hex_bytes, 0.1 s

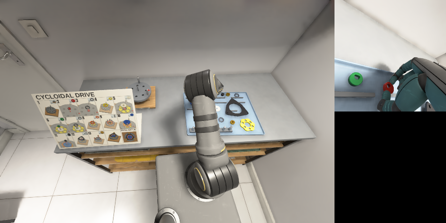R 296 676 566, 0 100 0, 59 0 81, 7, tips 14 25 90, 15 53 91, 6 37 55. Base. Head -6 57. Camera 689, 0 83 55, 100 0 0

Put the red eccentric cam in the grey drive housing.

7FC8037D7800800800FFF800800800800800800800800800800800800800800
